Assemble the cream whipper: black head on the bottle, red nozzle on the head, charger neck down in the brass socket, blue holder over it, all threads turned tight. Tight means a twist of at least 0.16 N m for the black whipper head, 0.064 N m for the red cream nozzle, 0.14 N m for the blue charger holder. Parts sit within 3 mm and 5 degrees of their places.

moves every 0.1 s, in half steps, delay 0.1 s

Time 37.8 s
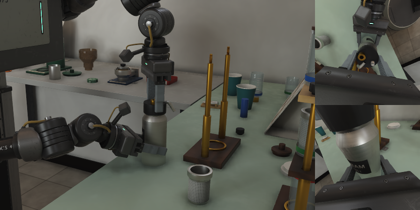C516 R504600494586534539541500409065e385593454 L500572492500600500472500596059e486477549

hold
hold
R500500500500498500514
hold
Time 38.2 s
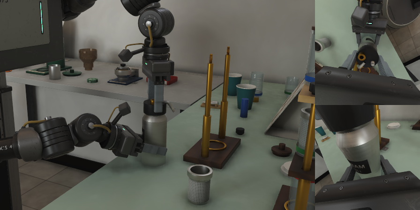C516 R504600494586534539541500409065e385593454 L500572492500600500475500597059e486477549

hold
hold
L500500500500498500500
L500498500500492500500
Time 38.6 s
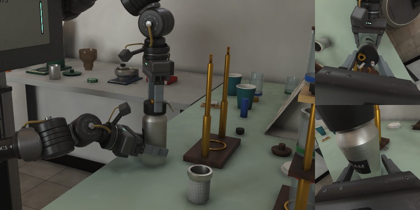C516 R504600494585534539542500409079e385593454 L500572492500600500475500597059e486477549

L500498500500478500500
L500496500500442500500
L500496502500406500500
R498498502 L500496502500386500500
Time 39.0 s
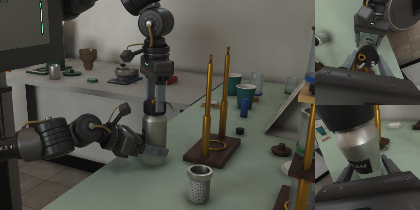C516 R504600494585534539542500409079e385593454 L500572492500600500449500586059e487479550

L500496500498382500500
L500496500498382500500
L500496500500382502500
R500500500 L498498502500382502500e504510500
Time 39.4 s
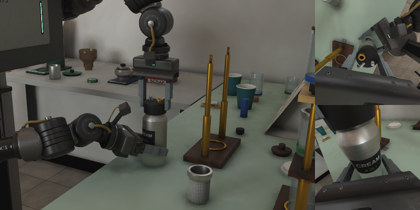C516 R504600494585534539542500409079e385593454 L500572492500600500400500508059e491485551

L498498500500382500500e500498500
L498496500500384500500e500498500
L498496500500388500500e498498498
L500500502500422500500
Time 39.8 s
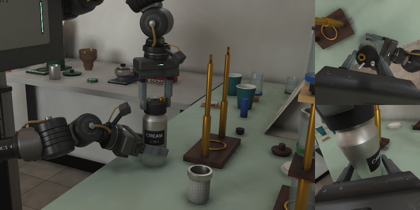C516 R504600494585534539542500409079e385593454 L500572492500600499421499438059e491485551

L500502500500458500500
hold
R500500500500500500460 L498502500500496500500
R500500500500500500460
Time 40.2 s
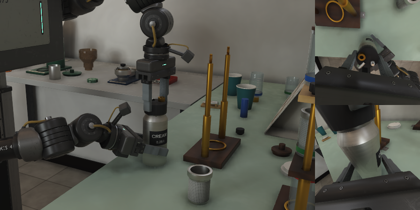C516 R504600494585534539542500409076e385593454 L501572492501600500441500419059e491486551

R500500500500500500460
R500498502500500500460
R500498502500500500490
R498498502500500500490
R498498502500498500490
hold
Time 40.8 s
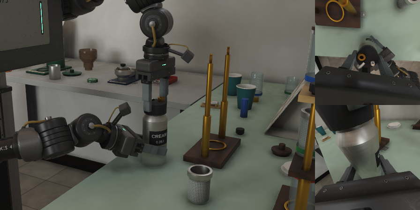C516 R504600494585534540542500409065e385593454 L500572492500600500442500419059e491486551

hold
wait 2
R500498502498500500535 L498502500500502500514
hold
hold
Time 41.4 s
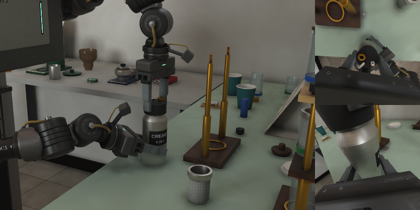C516 R504599494585534539542499409088e385593454 L500572492500600500441500419073e491486551

R500502498500500500500 L500500500
hold
hold
R492496497 L500496500
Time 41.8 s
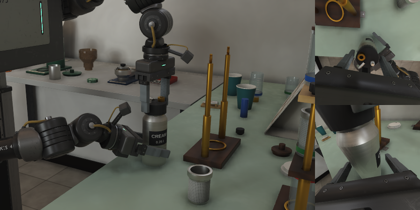C516 R504600494585534539542500409100e385593454 L500572492500600500441500419073e491486551

R477490489 L500488500
R457482479 L500476500
R438476466 L498468500e492472505
R430472448500500500460 L498464500496500498527e495464510
